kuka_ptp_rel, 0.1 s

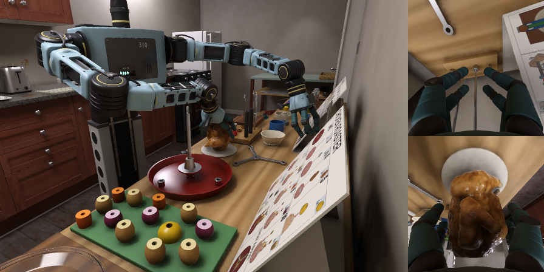R joints 67 -2 -90 84 85 -56 -122, 326 223 892, -21 55 -81, -93 -37 -1, 110, tips 19 -63 131, 19 63 132, -19 63 131, -19 -63 131. L joints 84 55 -94 76 79 -58 -66, 631 358 921, 40 -1 -91, 2 100 -1, 25, tips 18 21 131, 19 -21 131, -19 -21 131, -19 21 131. Torso joints 710. Base. Camera 929 -463 1197, -66 67 -34, 71 70 -2

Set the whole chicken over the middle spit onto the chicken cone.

R: GRIP(103.6)
R: SET_thumb({thumb_x 0.0, thumb_y 4.1, thumb_z 0.1})
R: SET_index({index_x 0.0, index_y -4.3, index_z 0.1})
R: SET_middle({middle_x 0.0, middle_y -4.3, middle_z 0.1})
R: SET_ring({ring_x 0.0, ring_y 4.3, ring_z 0.1})
L: GRIP(25.5)
